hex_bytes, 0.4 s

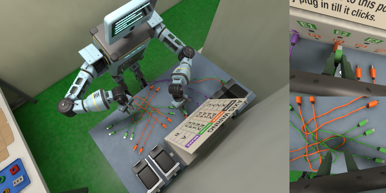R -171 1046 397, 21 97 -15, -57 0 -82, 31. L 207 1095 405, 34 85 -40, -77 1 -64, 17. Base. Camera 1198, -6 90 43, 100 7 0

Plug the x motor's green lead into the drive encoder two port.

800800800800800800B6E86B7DF82D8077FF7F6FFF800800800
